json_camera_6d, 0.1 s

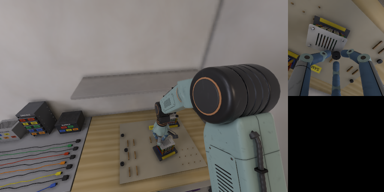R 96 266 690, 0 82 57, -96 15 -22, 28, tips 0 -22 147, 19 11 147, -19 11 146. Base. Camera 734, 0 -83 -56
{"arm": {"position": [0.096, 0.266, 0.690], "rotation": [0.270, 0.548, -0.792, -0.963, 0.152, -0.223], "gripper": 0.028, "thumb": [0.000, -0.022, 0.147], "index": [0.019, 0.011, 0.147], "middle": [-0.019, 0.011, 0.146]}, "base": [0.000, 0.000, 0.000]}

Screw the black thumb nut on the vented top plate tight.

{"arm": {"position": [0.096, 0.267, 0.691], "rotation": [0.705, 0.403, -0.583, -0.709, 0.401, -0.581], "gripper": 0.029, "thumb": [0.000, -0.022, 0.147], "index": [0.019, 0.011, 0.147], "middle": [-0.019, 0.011, 0.146]}, "base": [0.000, 0.000, 0.000]}
